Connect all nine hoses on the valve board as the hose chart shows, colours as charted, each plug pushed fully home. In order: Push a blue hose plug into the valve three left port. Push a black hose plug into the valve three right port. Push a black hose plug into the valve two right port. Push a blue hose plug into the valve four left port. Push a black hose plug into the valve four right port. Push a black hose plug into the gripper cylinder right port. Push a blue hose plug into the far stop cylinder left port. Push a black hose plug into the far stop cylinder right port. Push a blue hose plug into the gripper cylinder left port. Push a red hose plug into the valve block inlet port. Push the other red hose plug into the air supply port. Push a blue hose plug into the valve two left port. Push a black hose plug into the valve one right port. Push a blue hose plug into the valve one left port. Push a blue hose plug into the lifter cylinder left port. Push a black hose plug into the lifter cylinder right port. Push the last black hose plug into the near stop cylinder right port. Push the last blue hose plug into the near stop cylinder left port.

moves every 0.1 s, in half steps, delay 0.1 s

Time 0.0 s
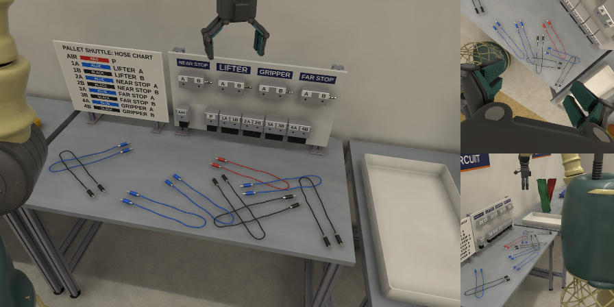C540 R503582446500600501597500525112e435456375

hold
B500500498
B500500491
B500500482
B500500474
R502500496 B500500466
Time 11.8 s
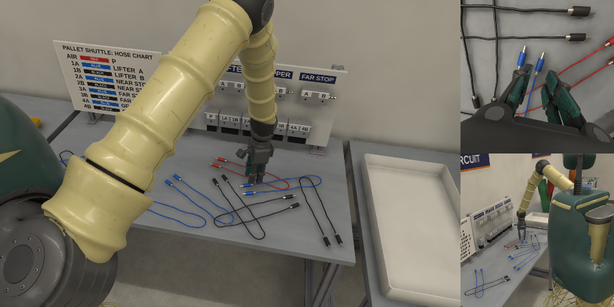C540 R526707466495600499477500597029e506546411

R500534500
R500526500500502500500
R500512500
hold
hold
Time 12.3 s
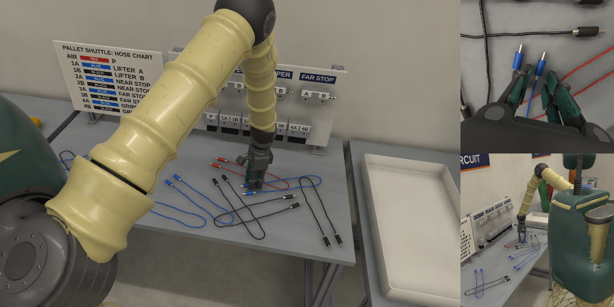C540 R526713466495600499479500598029e507550413

hold
hold
hold
R500506500499500501472
hold
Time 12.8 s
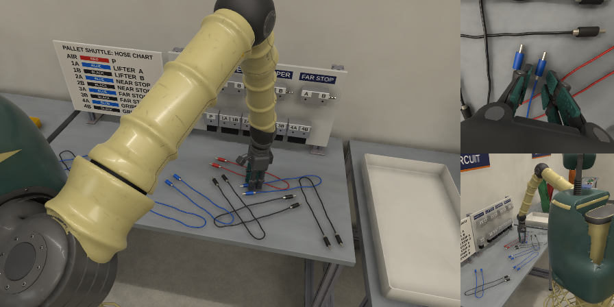C540 R526713466495600499479499598028e507550413

R500506497
hold
hold
Re514504492
Re532506482
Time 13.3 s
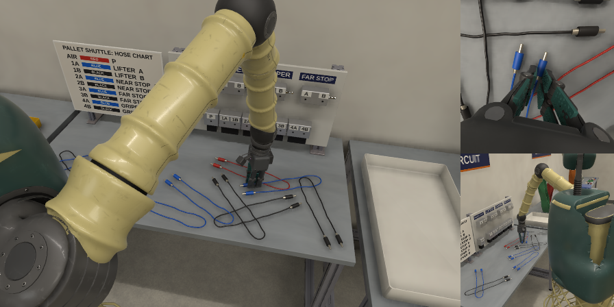C540 R526713467495600500479499598013e509551412

Re545510475
Re548512472
Re548514470
Re548516470
Re550520468
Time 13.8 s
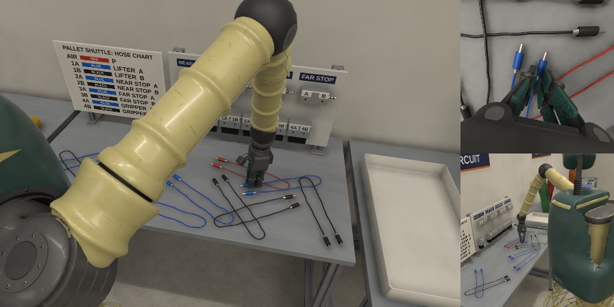C540 R526713466495600499479500598013e520553405

Re552522465
R499504499e554526464
Re554530464
Re554532461
Re557536456
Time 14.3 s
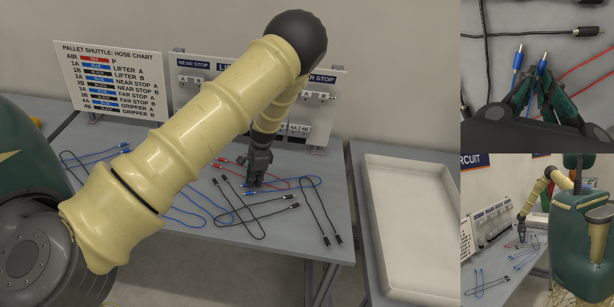C540 R526713466495600499479500598013e533559395

R500504497500500500500e557542456
Re556546454
Re554554456
Re553558454
Re550562454
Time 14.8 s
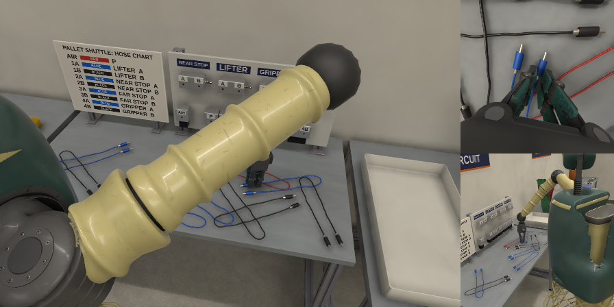C540 R526713466495600499479500598013e548571383

Re546564455
R501496499e536550462
R501482499e520518474
R500462503503508500500e508486479
R501440507507520502500e505464473
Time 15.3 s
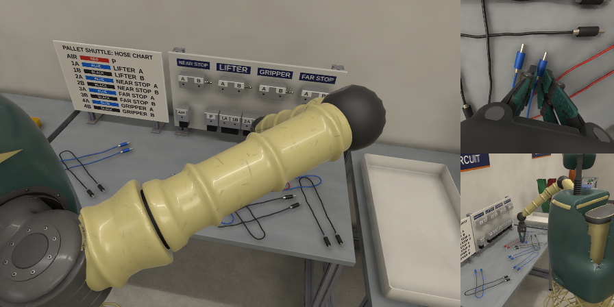C540 R526711466495600499480500598013e555578374

R502440509511534503500e506458468
R505456512517550501500e503460473
R508474514520560501500e502470476
R508478517520562498500e496468487
R506478516520562495500e483456505
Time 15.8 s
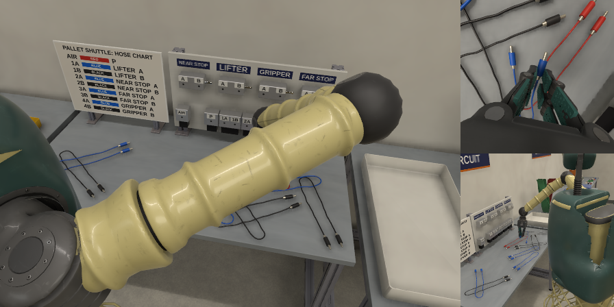C540 R528699469497599515522486596013e556568367

R505480514520560492500e472448517
R505482514519556491500e474460522
R507482513515556489500e479476522
R508482512513558488500e479486527
R508482514513562485500e472486537
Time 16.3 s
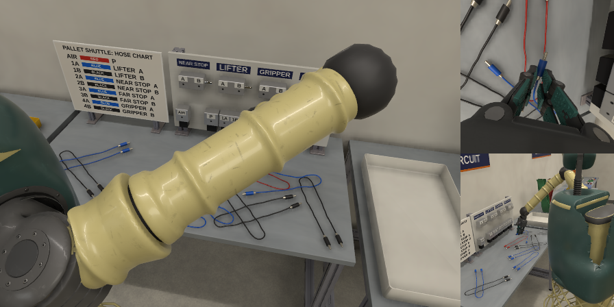C540 R530694473518594528567467567013e550559373

R508480514514564482500e464486549
R508480514509564481500e458488558
R509480513507564478500e452494566
R511480515504566478500e446500574
R510480520501564477500e443506577
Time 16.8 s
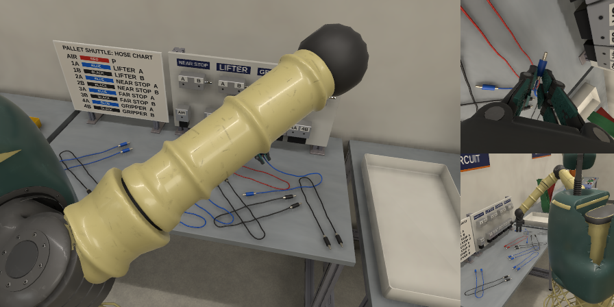C540 R533688477549586517584449516013e538557388

R511484533499552482500
R511490544499536487500
R510494553499520493500
R509498554e477526534
R506500548e488524522
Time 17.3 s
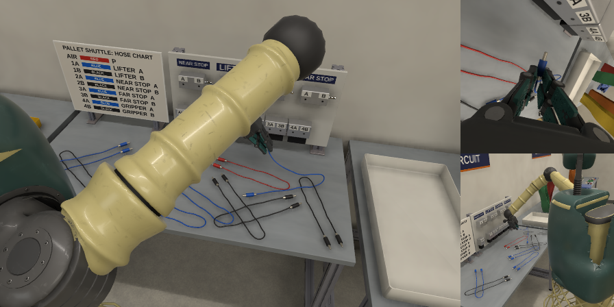C540 R536685488562579497578439486013e528562403

R506498536e491518517
R503498519
hold
R500500500
hold
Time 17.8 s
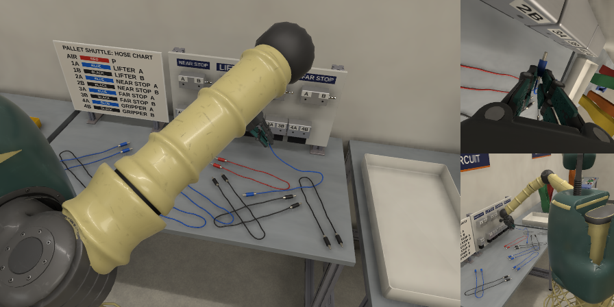C540 R537685494562579498578439487013e527565405

hold
hold
hold
R498500510
R498502521
R496502525
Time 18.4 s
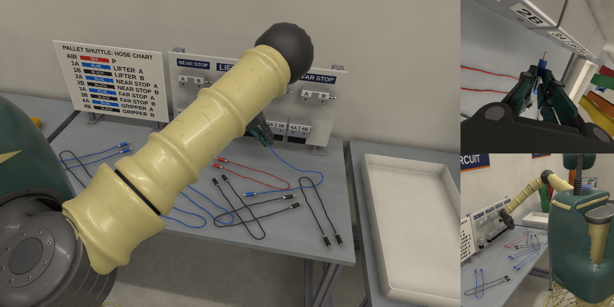C540 R537685497561579497578439487013e526566406

R498500524
R501500518
R502500517
R502500517
R502500514
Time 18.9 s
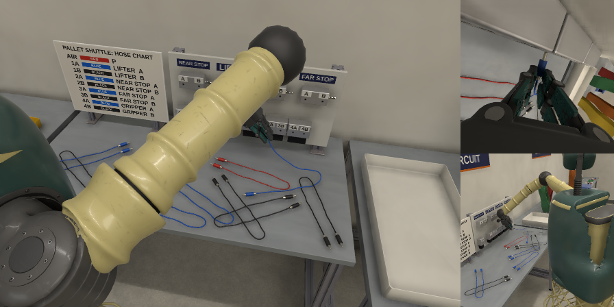C540 R537686502561579497578439487013e523568409

R502500509
R501500504
hold
hold
R500498503500502500500
hold
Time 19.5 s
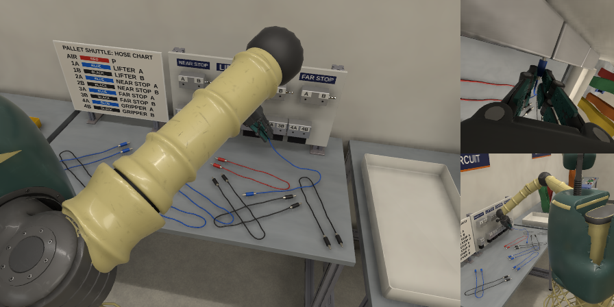C540 R537686503561579497578439486013e523569410

R501500501
Re506504497
hold
hold
R501500507
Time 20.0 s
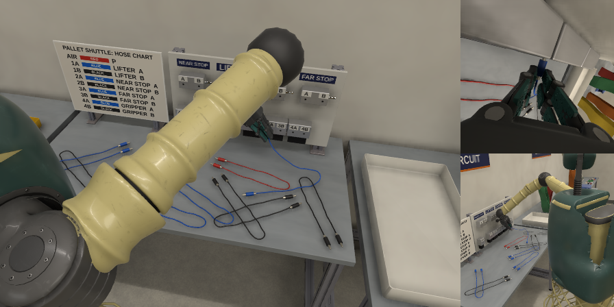C540 R537686503561579497578439486013e523569410

R502500514
R505500520
R505500523
hold
hold
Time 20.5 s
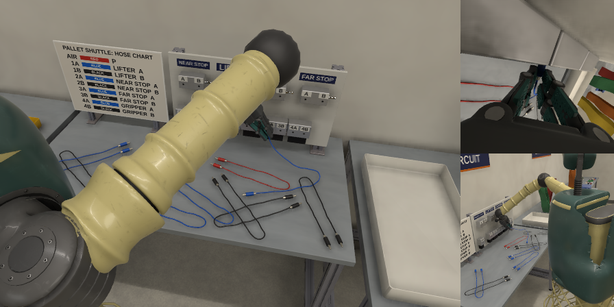C540 R537685505561579495578439486013e522571411

R504500504
R503500497
R502500496
hold
hold
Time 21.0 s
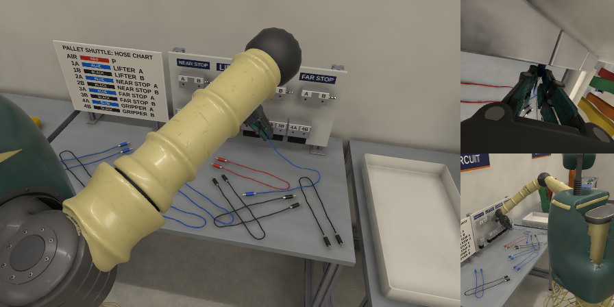C540 R537686505561579497578439486013e522570411

R499498499500500500515
hold
hold
R500500500
R495496494
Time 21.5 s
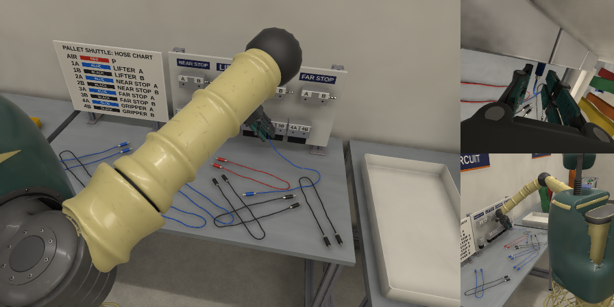C540 R537686505561579497578439486028e522569411

R486486485e503484492
R477474475e508476485
R469468466e508466479
R467472455500488503500e516452464
R470482438498472510500e537446439
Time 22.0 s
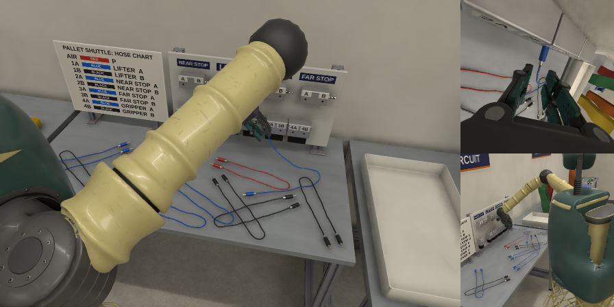C540 R531680497561579500579439489028e525561405

R479496424498456515500e560454415
R488510419498442521500e577468397
R492518418493436522500e583482389
R491520419491434522500e578492387
R492520426488432522500e567504398
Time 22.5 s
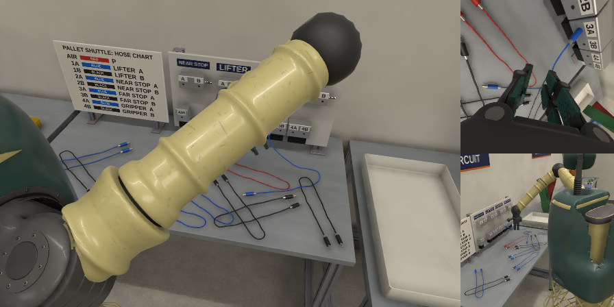C540 R527682475540589523582454535028e543553379

R494520435485432519500e556508408
R497520443484434518500
R499520455481438515500e525500450
R500518465481440512500e518508467
R503518473481440509500e522526474
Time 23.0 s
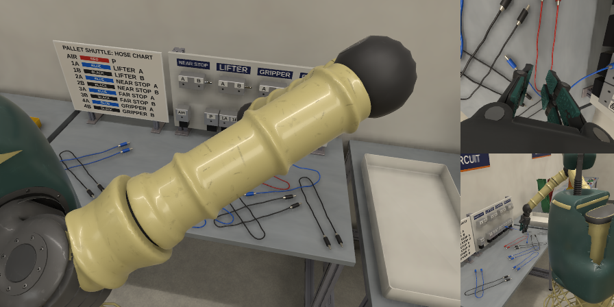C540 R526687461511597523550474583028e553554361

R505518479479438506500e523536481
R508522482479436503500e513530502
R505532485477436502500e505530517
R503544489479440498500e503538527
R503554489483450496500e503544530
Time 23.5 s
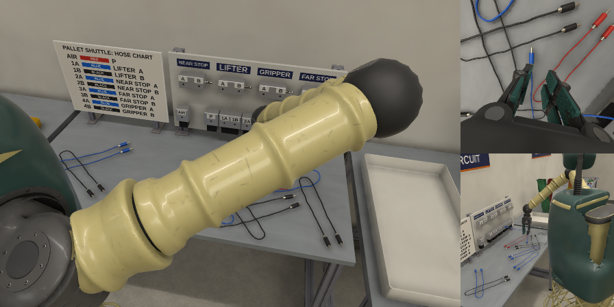C540 R528695456499600505495495600028e556564362

R503550494490470498500
R502538496496488498500
R500518500
hold
hold
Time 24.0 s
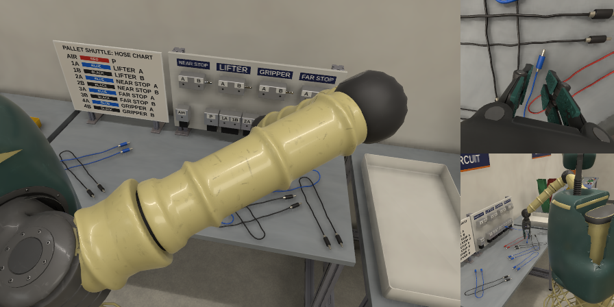C540 R528703455500600500481500598028e556569366

hold
hold
R499510499
R499524499
R499536499
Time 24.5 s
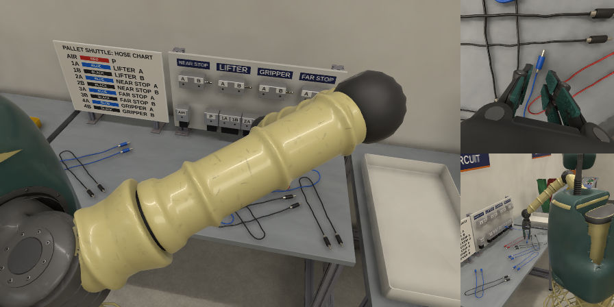C540 R528706455500600500481500598028e556570368

R499538501
R499532501e502524509
R499524499
R500514497
R500502500
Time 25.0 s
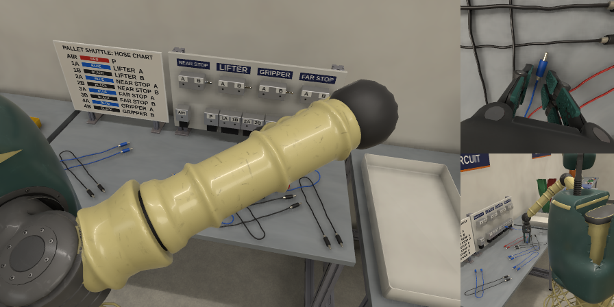C540 R528714455500600500481500598028e556575370

hold
hold
hold
R500500500500500500472
hold
hold
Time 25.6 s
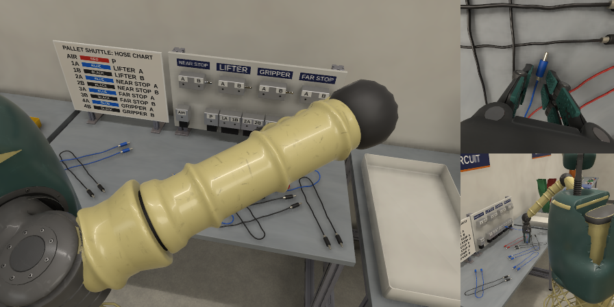C540 R528714455500600500481500598016e556575370

hold
R500496500
R500482500
R503466500
R514454495500494500500
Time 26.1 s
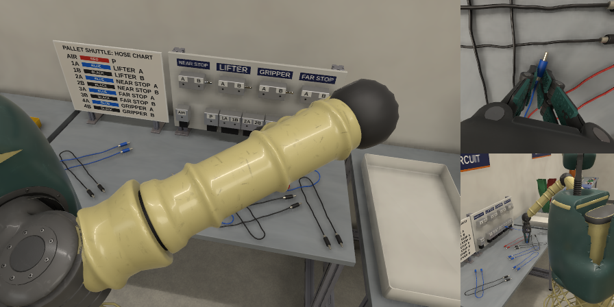C540 R528711455500600501481499598012e556572369

R526450487500486500500
R546446479500476500500e521484440
R565446470497468500500e526492430
R577444465500464500500e526490419
R581444461500460500500e523490416
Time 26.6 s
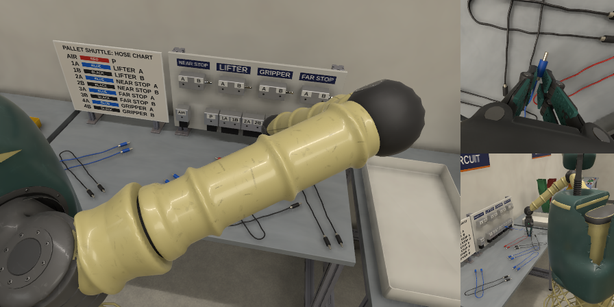C540 R541697450500600500461500592012e562567352

R581450453499456499500e522496415
R579466444499454499500e522506415
R565502429499456499500e520514419
R547536419499458499500e520528422
R533556415499460499500
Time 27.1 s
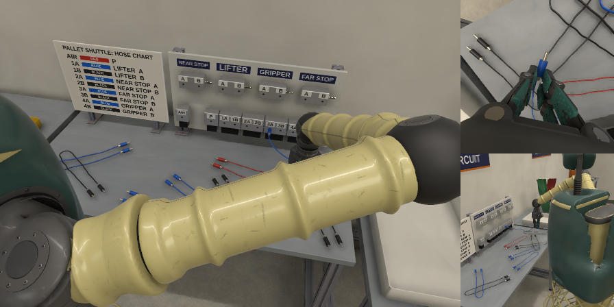C540 R561690434500600501428500569012e568571328

R528558418500464500500
R521550432500472500500
R514544447500478500500
R509544465499484499500
R507546478499490499500e506526492
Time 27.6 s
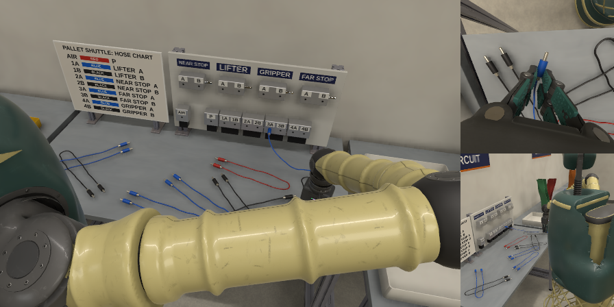C540 R567704415500600501411499546012e570578316

R503542489500494500500e504522502
R500534494e503516506
R499518499
hold
hold
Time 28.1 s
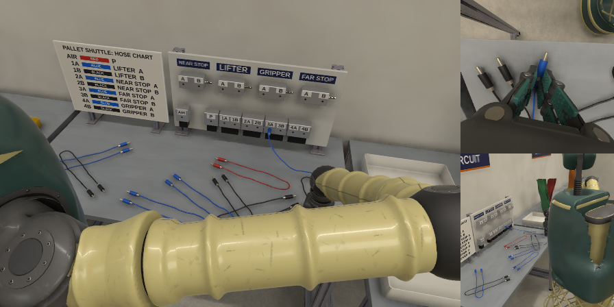C540 R568713412500600500409499542012e571582317

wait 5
R499498501
hold
hold
hold
R500498500500500500516
hold
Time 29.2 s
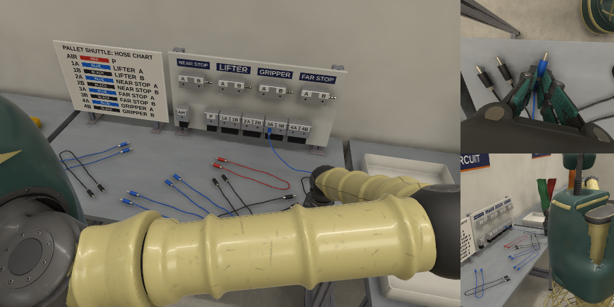C540 R568713413500600500409499542013e571582317

hold
hold
R497488500
R497468500500502500500
R500450500500512500500
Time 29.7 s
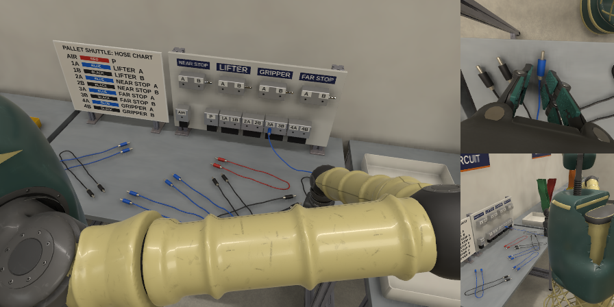C540 R568711413500600500409499542029e571580315

R503440500499526499500e495476477
R507452502499544499500e497482481
R507476502499564501500
R508496503500576503500
R510500502499578501500e498494507
